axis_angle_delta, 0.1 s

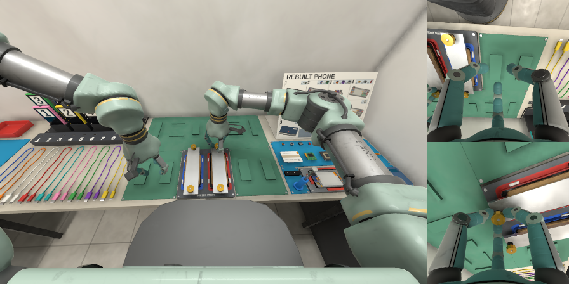R 506 -17 48, 0 0 -100, -69 73 0, 20, tips 0 -17 146, 16 10 146, -15 9 146. L 352 194 118, 0 0 -100, -58 82 0, 38, tips 0 27 147, 24 -14 146, -23 -13 147. Base. Head 0 48. Camera 105 1 522, 67 0 -75, 0 -100 0

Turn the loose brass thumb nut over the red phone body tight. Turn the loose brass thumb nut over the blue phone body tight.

right position: 0.0 0.1 0.1; rotation: 0.00 -0.04 -1.00 12.5; gripper: 0.4; thumb: 0.0 1.7 -0.9; index: -2.0 -1.2 -1.2; middle: 2.2 -1.3 -1.4
left position: 0.0 0.0 0.0; index: 0.0 0.0 0.0; middle: 0.0 0.0 0.0
base: 0.0 0.0 0.0
